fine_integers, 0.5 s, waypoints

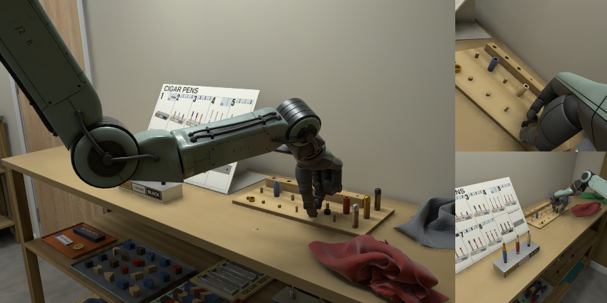R 693 44 38, 7 4 -100, 85 52 9, 8, tips 19 37 148, 21 75 150, 8 52 89, -13 49 80. Camera 134 -702 414, 41 88 -26, 90 -43 -4
69308,4446,3792,15141,27014,1158,775,1946,3676,14831,2092,7527,14994,750,5193,8949,-1333,4860,7958

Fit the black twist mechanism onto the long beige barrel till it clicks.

69401,4479,3788,15140,27015,1154,0,1955,4252,14834,2211,6845,15004,737,5203,8971,-1331,4804,7902
